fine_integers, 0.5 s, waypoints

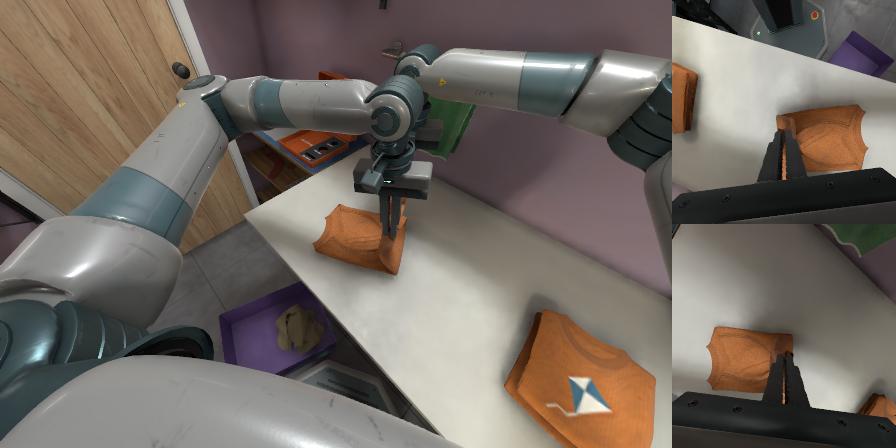R 629 -1 174, -1 -11 -99, -4 -99 11, 4. L 463 5 174, -1 -17 -99, 4 99 -17, 6. Base. Head 18 50. Camera 129 24 569, 61 20 -77, 31 -95 0
62879,-102,17393,30299,-548,-130,418,46319,477,17353,-594,-31264,2610,618,0,0,0,3125,8738

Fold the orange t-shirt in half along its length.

63031,4985,14294,30390,-515,-112,390,46500,5616,14279,-592,-31285,2531,550,12,-15,-6,3132,8737
